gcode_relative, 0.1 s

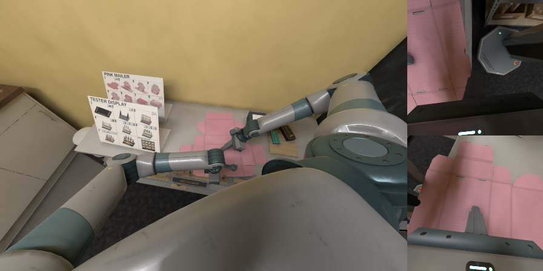R 409 -309 889, 21 44 -87, 90 -44 0, 0. L 280 -165 893, -1 1 -100, -90 44 1, 0. Base. Head -26 57. Camera 112 -31 1655, 49 -24 -84, -44 -90 0

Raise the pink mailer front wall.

T1 G91 G1 X0.0 Y0.0 Z0.0 A0.0 B0.0 C0.0 S0.2
T2 G91 G1 X1.3 Y-0.7 Z5.1
